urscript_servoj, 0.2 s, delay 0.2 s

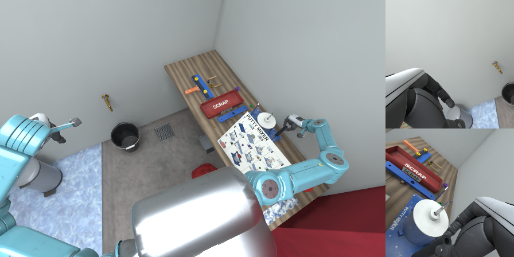R joints 111 108 -133 56 137 -41 -63, 216 -763 204, 4 -1 -100, 98 -21 4, 6, tips 16 31 125, 16 59 126, 7 45 63. L joints 99 48 -58 110 67 -115 68, 459 263 555, 3 1 -100, -94 -34 -3, 14, tips 15 -26 124, 15 -67 125, 7 -43 74. Torso joints 493. Base. Camera 62 31 1107, 38 -27 -88, -46 -88 8
servoj([1.9366, 1.8887, -2.3169, 0.9775, 2.3899, -0.7136, -1.1051]) # right
rq_move(239) # right
set_thumb([0.016, 0.031, 0.125]) # right
set_index([0.016, 0.059, 0.126]) # right
set_middle([0.007, 0.045, 0.063]) # right
servoj([1.7290, 0.8290, -1.0144, 1.9267, 1.1617, -2.0068, 1.1934]) # left
rq_move(219) # left
set_thumb([0.015, -0.026, 0.124]) # left
set_index([0.015, -0.067, 0.125]) # left
set_middle([0.007, -0.043, 0.074]) # left
set_torso([0.493])
set_base([0.000, 0.000, 0.0000])

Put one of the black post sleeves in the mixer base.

servoj([2.4889, 2.0037, -2.5578, 0.8332, 2.0495, -0.8153, -1.1043]) # right
rq_move(255) # right
set_thumb([0.018, 0.048, 0.119]) # right
set_index([0.019, 0.042, 0.120]) # right
servoj([1.7292, 0.8289, -1.0145, 1.9258, 1.1614, -2.0067, 1.1927]) # left
set_middle([0.007, -0.044, 0.074]) # left
set_base([0.000, 0.000, 0.0003])
